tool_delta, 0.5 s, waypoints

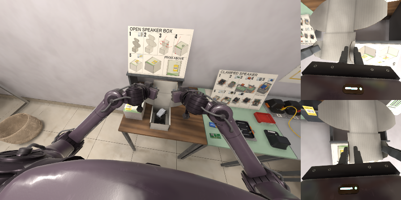R 148 420 393, -12 54 83, -99 0 -15, 15. L 19 419 415, 39 54 75, -89 0 46, 15. Base. Head 10 52. Camera 745, 0 79 61, 100 0 0

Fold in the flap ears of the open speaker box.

R502491496500499500519 L502508498500499501519 B500500500
